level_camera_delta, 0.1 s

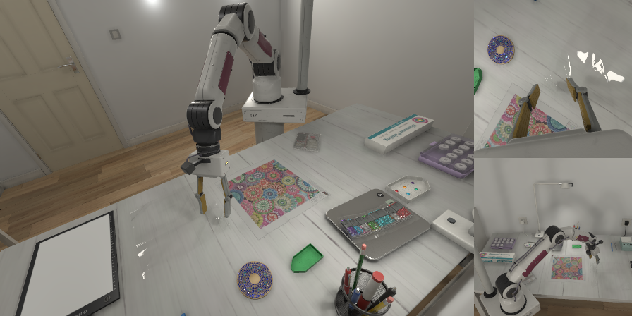R -125 489 425, -5 96 -29, -96 3 28, 66. Camera 561, -7 59 81, 99 12 0

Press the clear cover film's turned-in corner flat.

R488452535504500502500
